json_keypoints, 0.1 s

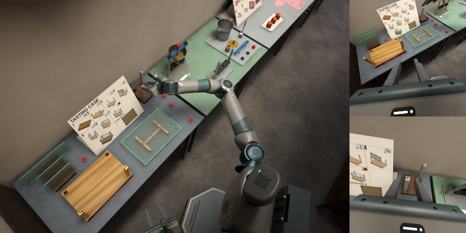R 779 -496 201, 72 -27 -64, -36 -93 0, 45. L 454 186 323, 50 -50 -71, -71 -71 0, 45. Base. Camera 380 318 1437, 11 -47 -87, -94 -33 6
{"right": {"points": [692.4, -463.2, 277.7, 790.2, -465.4, 200.8, 766.9, -526.6, 200.9]}, "left": {"points": [394.0, 246.1, 407.3, 431.1, 163.0, 322.6, 477.0, 208.6, 322.7]}, "base": [0.0, 0.0, 0.000]}

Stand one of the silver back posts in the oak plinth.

{"right": {"points": [706.4, -469.2, 251.5, 804.1, -471.4, 174.6, 780.8, -532.6, 174.6]}, "left": {"points": [394.1, 246.0, 407.3, 431.2, 163.0, 322.6, 477.1, 208.6, 322.6]}, "base": [0.1, -0.3, 0.000]}
